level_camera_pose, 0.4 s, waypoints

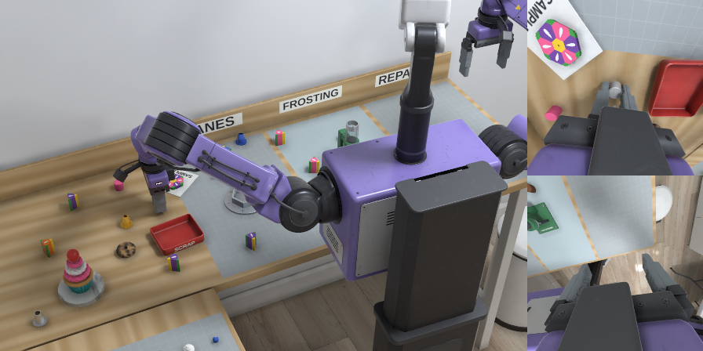R 518 1069 1644, 0 100 0, 94 0 33, 94. L -294 1353 1470, 0 100 0, 32 0 -95, 23. Base. Camera 1377, -1 65 76, 100 2 0
R629767661500600500594500533094 L426838618500600500532500405023 B500500500

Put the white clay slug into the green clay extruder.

L432823619500600500532500405021
